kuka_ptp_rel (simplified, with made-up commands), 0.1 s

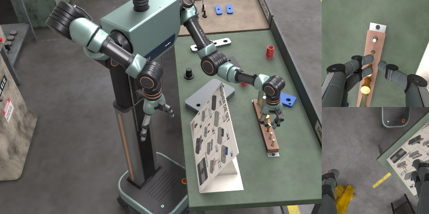R joints -7 146 124 -41 56 111, 397 -333 1360, 0 0 -100, 0 100 0, 126, tips 0 -75 146, 12 74 147, -12 74 147. L joints 38 -8 64 -7 -97 52, 625 174 1059, 8 2 -100, -65 -75 -6, 7, tips 0 13 143, 12 -11 145, -12 -11 145. Torso joints 940. Base. Camera 1060 -987 2358, -50 51 -70, 76 64 -7

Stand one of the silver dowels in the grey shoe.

R: PTP_REL {A1 0.01, A2 -0.05, A3 0.00, A4 -0.05, A5 0.03, A6 0.02}
L: PTP_REL {A1 -0.21, A2 0.45, A3 -0.44, A4 0.33, A5 0.87, A6 -1.83}
L: GRIP(19.0)
